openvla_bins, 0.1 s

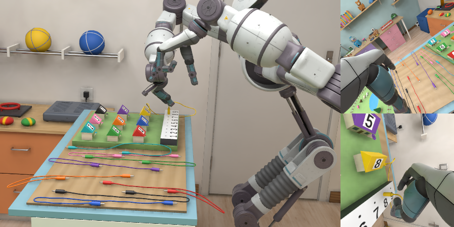R -3 -46 2170, 55 68 48, -42 -27 87, 12, tips 24 35 133, 26 82 135, 8 54 93. L 6 -112 1443, -5 96 28, 99 7 -8, 83, tips 21 14 152, 22 -125 154, 8 -55 93. Base. Camera 688, 5 -96 -28

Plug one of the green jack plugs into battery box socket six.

128 121 126 128 128 128 18 128 128 128 128 128 128 128 128 128 128 128 128 128 128 128 178 128 128 128 128 128 128 128 128 128 128 128 128
